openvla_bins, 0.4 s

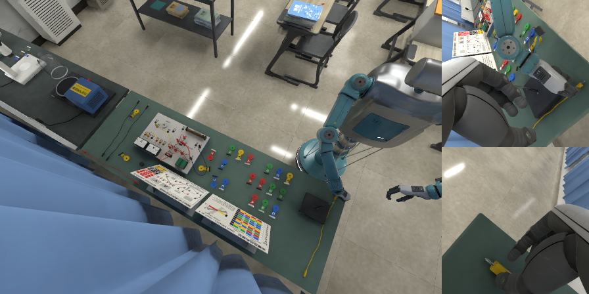R 750 319 1291, 5 39 92, 85 47 -24, 9, tips 15 29 124, 16 64 125, 6 43 75. L 878 259 1014, -9 65 75, 92 34 -19, 26, tips 15 -27 125, 24 -67 125, 6 -67 125. Base. Camera 1378, -5 -38 -92

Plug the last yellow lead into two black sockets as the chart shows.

131 127 138 128 128 128 26 128 128 128 128 128 128 128 128 128 128 128 128 128 128 128 68 128 128 128 128 128 128 128 128 128 128 128 128
